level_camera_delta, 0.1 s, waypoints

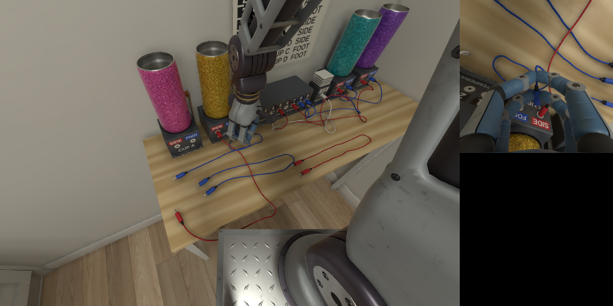R 41 420 360, -1 100 0, -58 0 -82, 0, tips 18 -5 145, 18 6 144, -18 11 145, -18 -11 145. Base. Head 0 55. Camera 493, 0 82 58, 100 0 0

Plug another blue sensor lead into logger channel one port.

R560520538500554499500t500515491i500478487m500473486r500527486 B500500500 E500497
